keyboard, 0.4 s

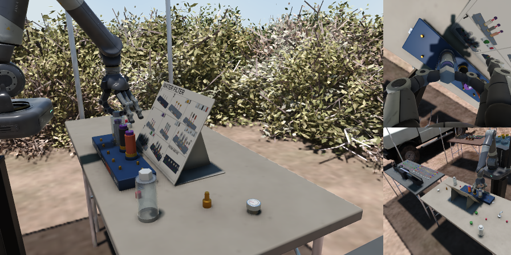R -323 342 1246, 0 100 0, 91 0 -41, 26, tips 0 -26 158, 30 97 176, 0 24 160, -30 94 177. Base. Camera 518, -1 31 95, 100 2 0

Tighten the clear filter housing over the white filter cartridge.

> d1 r1 w1 q2 x15 middle 0 -1 -1
